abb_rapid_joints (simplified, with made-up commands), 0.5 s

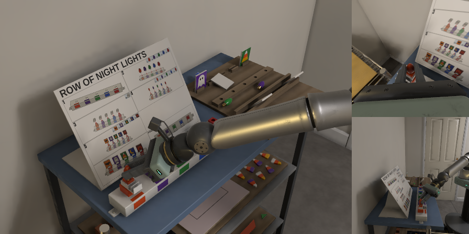R joints -43 67 -37 56 43 11 -6, 835 347 969, 81 16 -56, 19 -98 -1, 21. Torso joints 537. Base. Camera 493 1015 1703, 24 -76 -61, -95 -30 0
MoveAbsJ [-43.0,67.1,-37.1,56.2,43.1,10.8,-6.1], v10, fine, tool0;
g_MoveTo 20.7;
Set_torso [537.3];
Set_base [0.0,0.0,0.0];

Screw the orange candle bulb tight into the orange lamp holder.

MoveAbsJ [-48.6,85.4,-75.3,34.4,36.7,39.9,48.2], v400, fine, tool0;
g_MoveTo 17.7;
Set_base [-0.2,0.1,0.0];
